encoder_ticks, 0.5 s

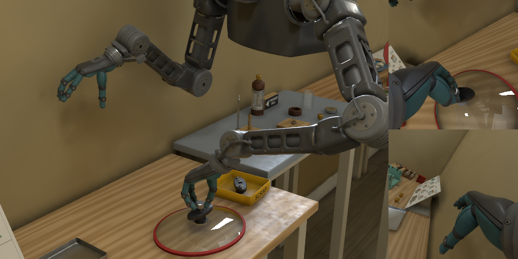R joints 3 12 -17 128 -7 -74 21, 523 -172 1144, 34 -1 -94, 94 0 34, 96, tips 15 -12 123, 21 106 124, 4 106 125, -13 107 122. L joints 18 51 -75 117 12 -38 30, 304 93 886, 1 0 -100, -64 77 0, 17, tips 15 -30 124, 22 -62 126, 4 -62 125, -12 -57 121. Torso joints 631. Base. Camera 995 1214 1622, -48 -80 -37, -86 52 0
2079,2186,1859,3510,1963,1206,2289,96,15,-12,123,21,106,124,4,106,125,-13,107,122,2253,2632,1191,3378,2181,1612,2390,17,15,-30,124,22,-62,126,4,-62,125,-12,-57,121,631,0,0,2048

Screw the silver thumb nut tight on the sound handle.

2079,2186,1859,3510,1964,1205,2289,96,15,-12,123,21,106,124,4,106,125,-13,107,122,2648,2607,842,3281,2848,1756,1655,3,17,-50,118,21,-49,122,5,-56,123,-12,-57,122,631,0,0,2048
